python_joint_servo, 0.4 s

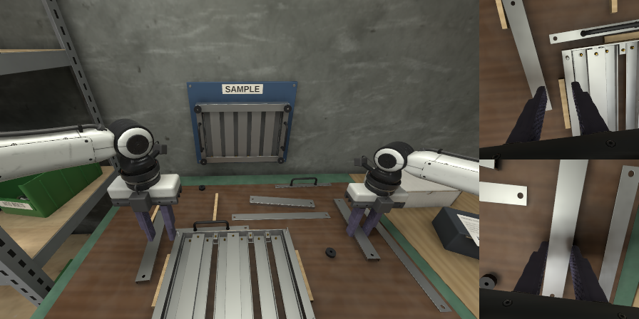R joints 79 78 -87 95 87 -83 35, 423 -469 26, 0 0 -100, -29 -96 0, 34. L joints 104 19 -106 82 105 -81 47, 506 75 104, 0 0 -100, -23 -97 0, 40. Torso joints 394. Base. Camera 156 -25 507, 82 -24 -52, -28 -96 0
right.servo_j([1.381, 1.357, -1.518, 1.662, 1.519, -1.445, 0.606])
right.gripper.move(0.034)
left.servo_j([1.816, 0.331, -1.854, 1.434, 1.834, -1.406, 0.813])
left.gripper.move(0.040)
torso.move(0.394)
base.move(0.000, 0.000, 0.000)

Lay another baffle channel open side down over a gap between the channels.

right.servo_j([1.408, 1.364, -1.493, 1.680, 1.528, -1.495, 0.615])
right.gripper.move(0.024)
left.servo_j([1.817, 0.332, -1.854, 1.436, 1.834, -1.405, 0.813])
